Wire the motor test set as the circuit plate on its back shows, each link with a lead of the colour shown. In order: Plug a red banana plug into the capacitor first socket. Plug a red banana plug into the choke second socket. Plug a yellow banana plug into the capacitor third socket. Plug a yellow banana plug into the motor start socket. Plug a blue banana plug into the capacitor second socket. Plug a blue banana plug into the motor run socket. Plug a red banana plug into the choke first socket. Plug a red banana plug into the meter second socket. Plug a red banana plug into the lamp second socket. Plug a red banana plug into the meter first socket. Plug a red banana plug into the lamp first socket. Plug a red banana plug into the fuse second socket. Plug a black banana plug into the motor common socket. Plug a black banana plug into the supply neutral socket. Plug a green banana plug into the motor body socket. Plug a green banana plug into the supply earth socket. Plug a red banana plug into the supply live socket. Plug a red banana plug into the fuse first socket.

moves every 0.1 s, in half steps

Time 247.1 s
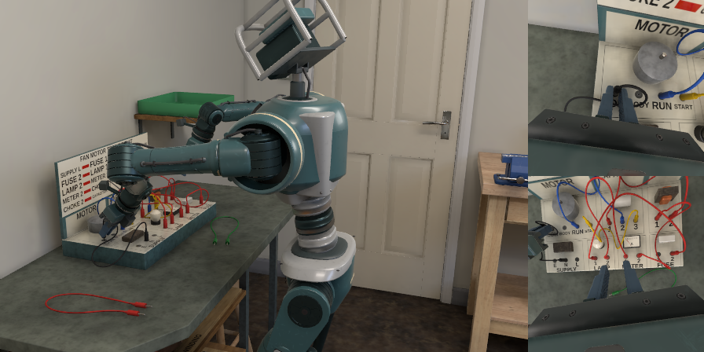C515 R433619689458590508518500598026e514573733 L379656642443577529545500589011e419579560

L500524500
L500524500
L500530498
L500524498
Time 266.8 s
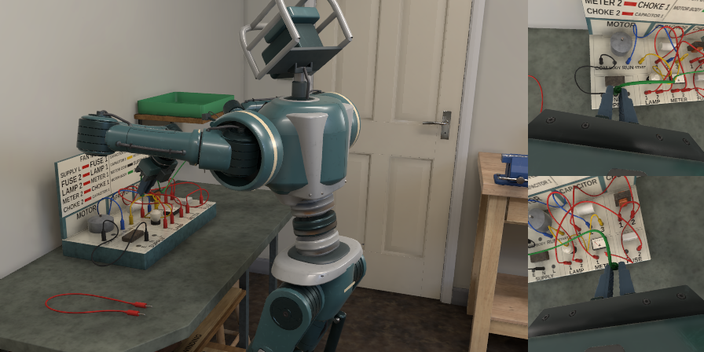C515 R445618709453587514530500596011e542568726 L410621637451581532555500584011e406561552

R401496452500484500500 L480534482500488500500e498512492
R401496452500484500500 L484534485500490502500
R401496450500482502500 L493544487500492502500
R401496450500482502500 L498548490502494500500
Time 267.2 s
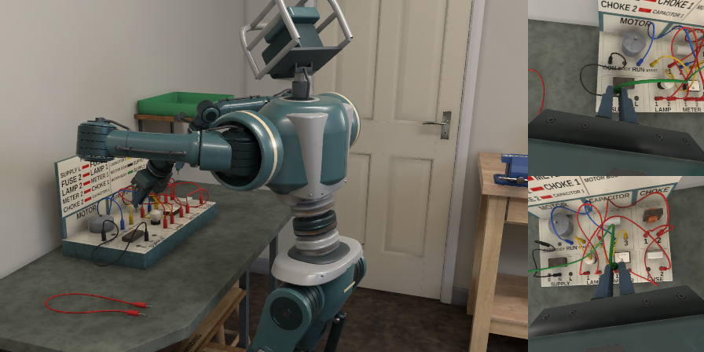C515 R424617699452587509518500598011e520567722 L406629633448581528548501588011e406565552

R403496452500484502500 L503550493
R404498454500486502500 L503550495500498500500
R414506455500486502500 L505548497500498502500e499520515
R423514460500486502500e434510453 L506546499e501522516
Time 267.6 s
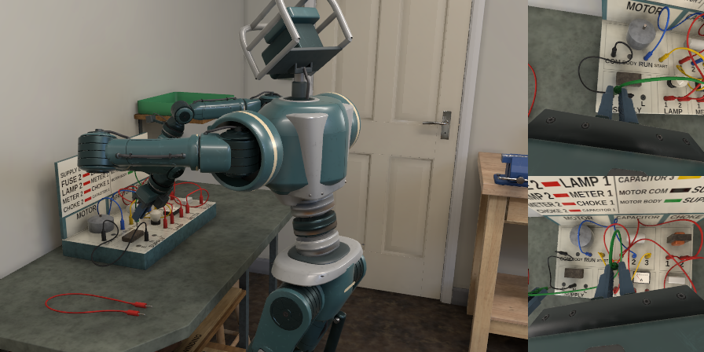C515 R404617689451587503506500600011e502569712 L407640632447581527546500589011e406570553

R441524466501488504500 L504536499
R459534470501492504500 L502528500
R481550478500494502500 L502522500
R494552483 L502518502
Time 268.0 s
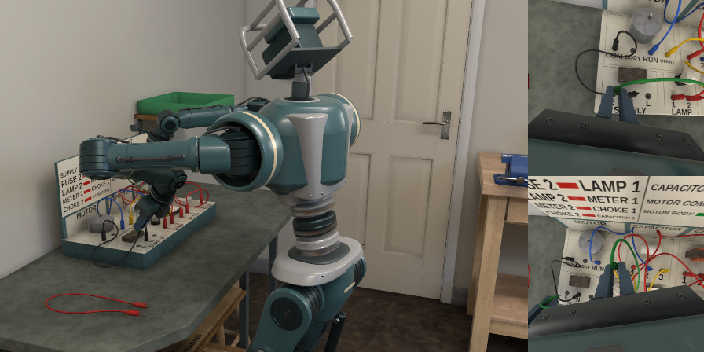C515 R395624683450586500500500600011e494573705 L408647632447580528546500589011e406574554

R502542489500498500500 L500512500
R505528495 L500508500
R504512499
hold
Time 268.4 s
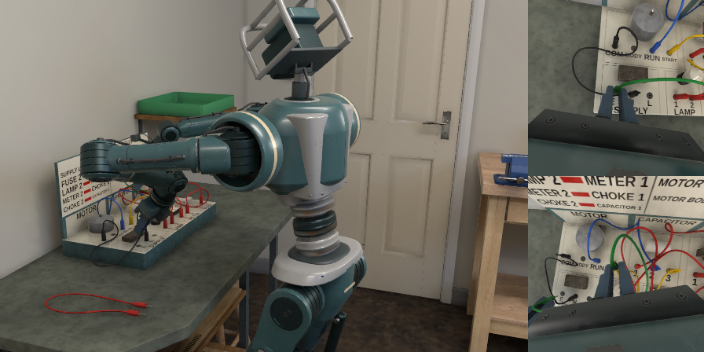C515 R395631681450586499499500600011e494576705 L408648632447580528546500589011e406576555

R500500500
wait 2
L504506499
L508512498
L508518498
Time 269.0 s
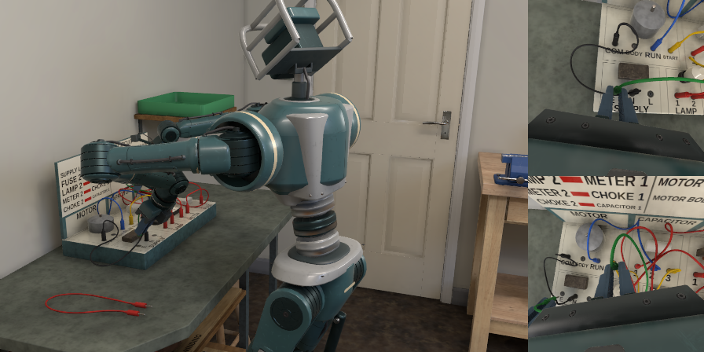C515 R395631681450586499499500600011e494576705 L409650632447580528546500589011e406576555

L502520500
L500516500
L500510500
L496504499
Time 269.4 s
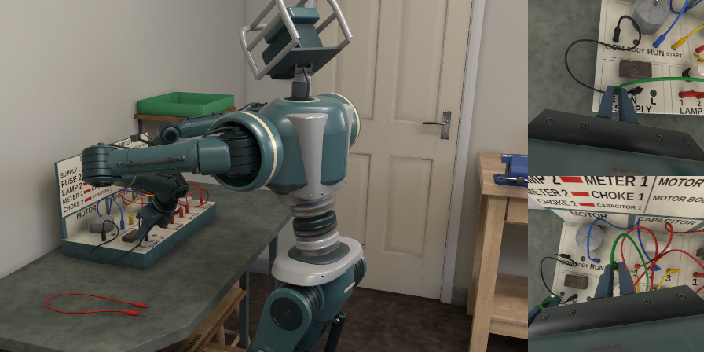C515 R395631681450586499499500600011e494576705 L409653632447580528546500589011e406579555

L494502499
L494500499
hold
hold
hold
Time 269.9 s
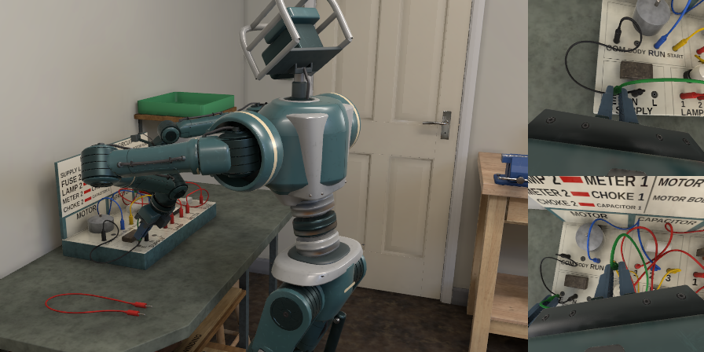C515 R395631681450586499499500600011e494576705 L408653632447580528546500589011e406578555

L498500500500498498500
L497500503497498497500
L498502502
L500504500
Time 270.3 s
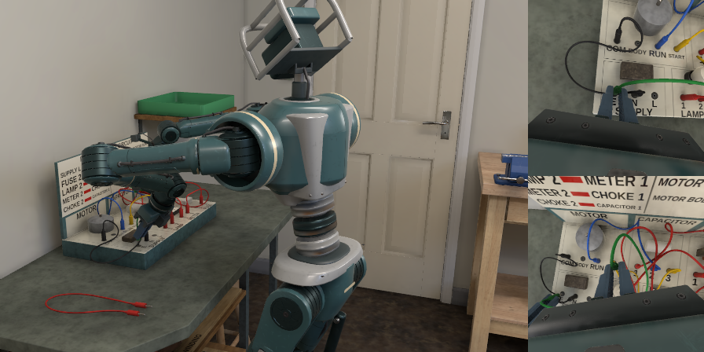C515 R395631681450586499499500600011e494576705 L407653632448581526545500589011e406578555

L500506498
L500508498e500500502
L500508500e499496504
L500506502
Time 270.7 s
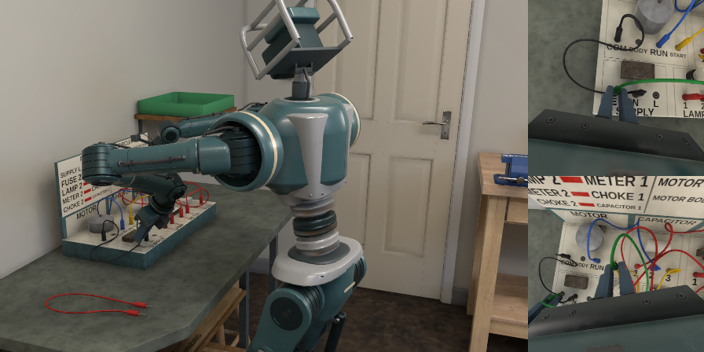C515 R395631681450586499499500600011e494576705 L407654632448581526545500589011e406578556

L500506502
L500504500
hold
L500504500
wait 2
L500512500
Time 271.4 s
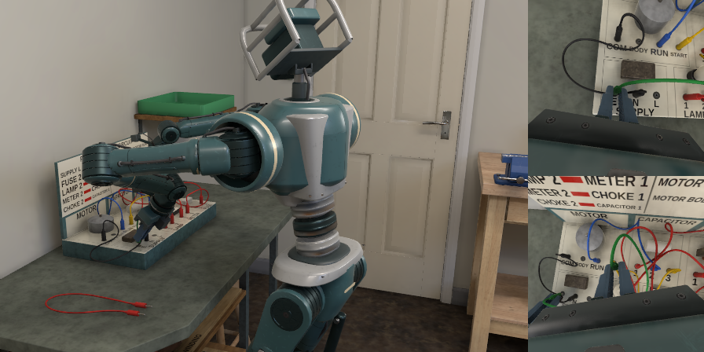C515 R395631681450586499499500600011e494576705 L407655632448581526545500589011e406578556

L500520500
L500524500
L500526500
L500530500
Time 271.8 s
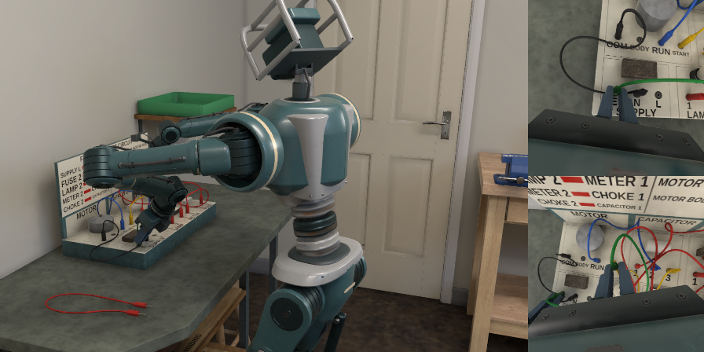C515 R395631681450586499499500600011e494576705 L407657632447581526545500589011e407580556

L500534500
L500534498
L500530498499502494500
hold
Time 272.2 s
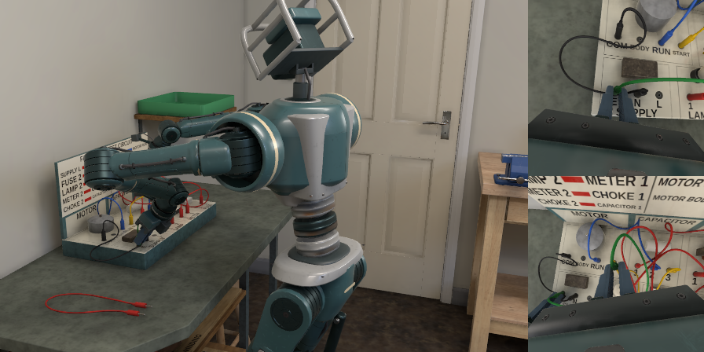C515 R396630681450586500499500600011e494576705 L407657632446580527545500589011e407581556

hold
L500516498
L500502498
L500500500
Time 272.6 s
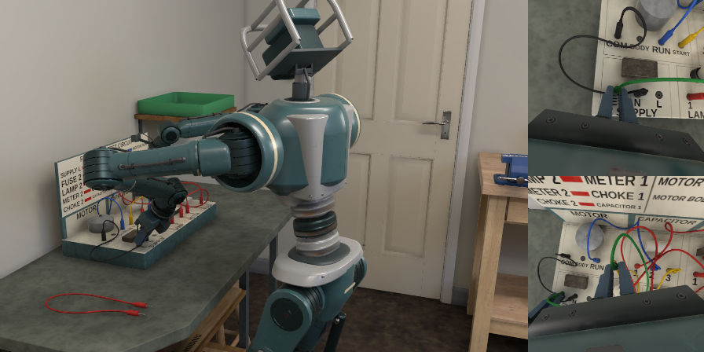C515 R395631681450586499499500600011e494577705 L407657632448581527546500589011e407581556

L502500500
hold
hold
L502492500
L502484500
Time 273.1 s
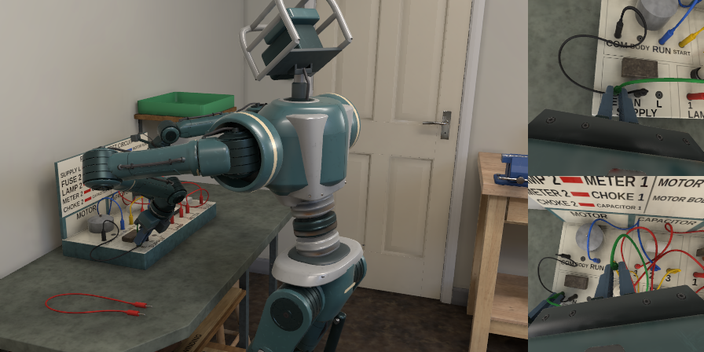C515 R395631681450586499499500600011e494576705 L407657632448581527546500589011e407581556

L502476500e498480500
L502470500
L502466500
L502476500
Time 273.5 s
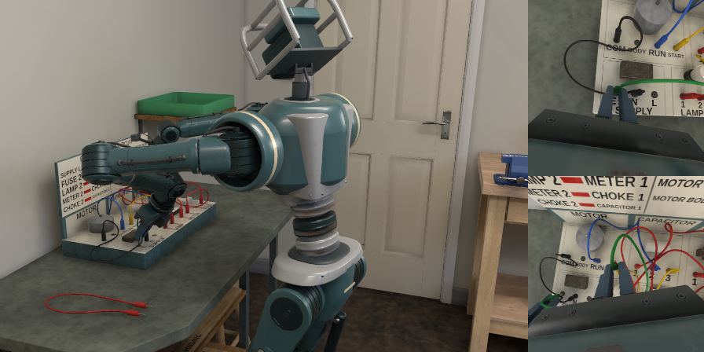C515 R395631681450586499499500600011e494576705 L408652632449582527546500589011e406577555

L498482500
L498484498
hold
L500498500
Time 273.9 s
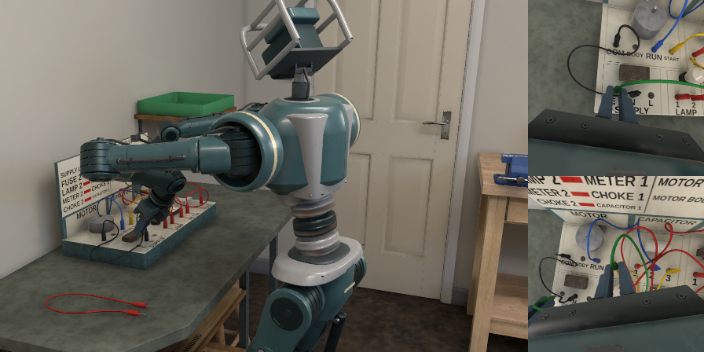C515 R395631681450586499499500600011e494576705 L407649632449581527546500589011e406575554

hold
hold
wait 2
L495504497
L490508494
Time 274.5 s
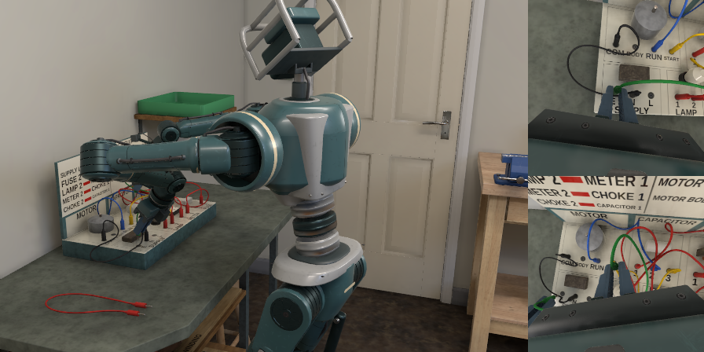C515 R395631681450586499499500600011e494576705 L407649632449582527546500589011e406576554

L489512494
L491516496
L496516499
L500514500
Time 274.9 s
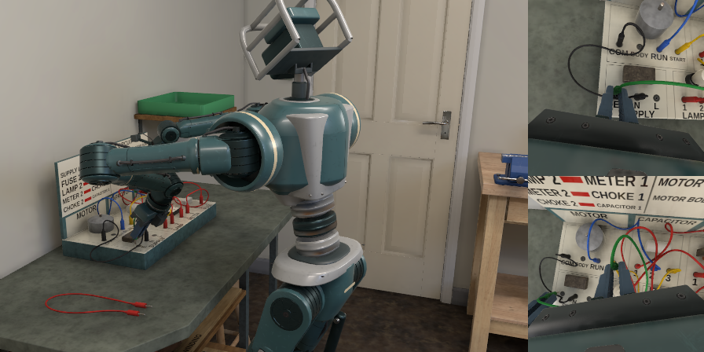C515 R395631681450586499499500600011e494576705 L405652631449582526546500589011e406577553

L508510498
L514504497
L518500498
L520500498
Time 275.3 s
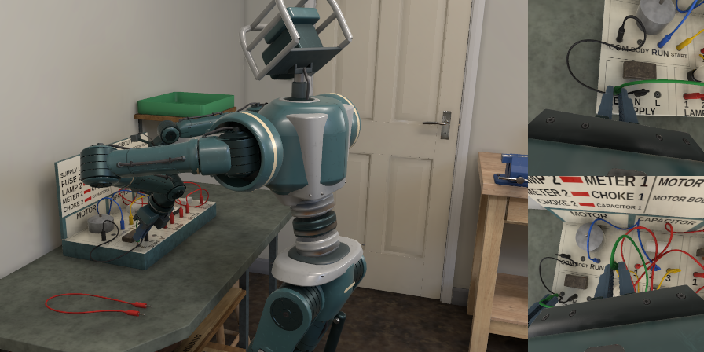C515 R395631681450586499499500600011e494576705 L408653631448581527546500589011e406578554

L520500498e500498508
L520500496
L518500496
L518500496
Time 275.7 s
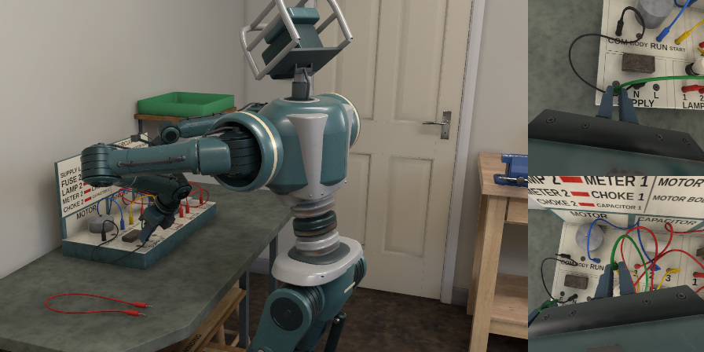C515 R395631681450586499499500600011e494576705 L412653630448581527546500589011e406579555

L520500498
L516500497
L496500501
L475498506
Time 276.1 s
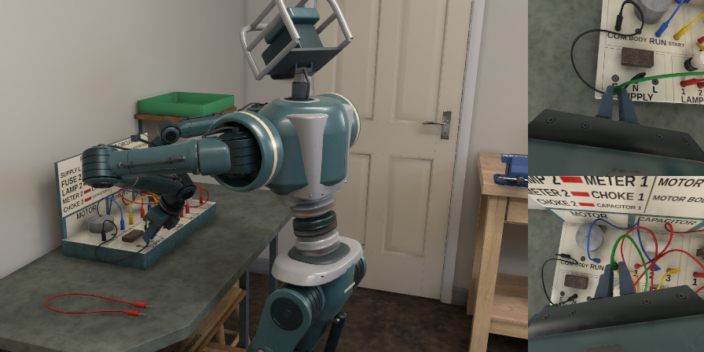C515 R395631681450586499499500600011e494576705 L414653629448581527546500589011e406579555

L461496507
L459492509e498484492
L475490510
L493490508
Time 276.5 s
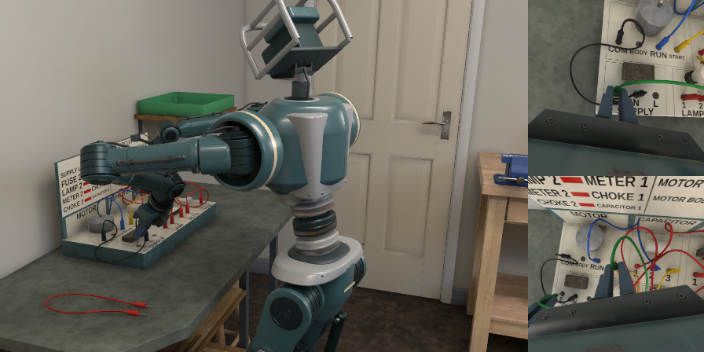C515 R395631681450586499499500600011e494576705 L407652631449582527546500589011e406577554

L505496505
L507498505
hold
hold
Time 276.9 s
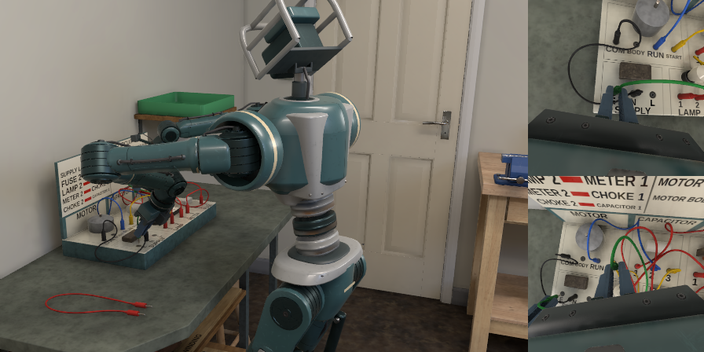C515 R395631681450586499499500600011e494576705 L408651632448581527546500589011e406577555

hold
L500504498
L498508498502500500500
L498510498
L498510500
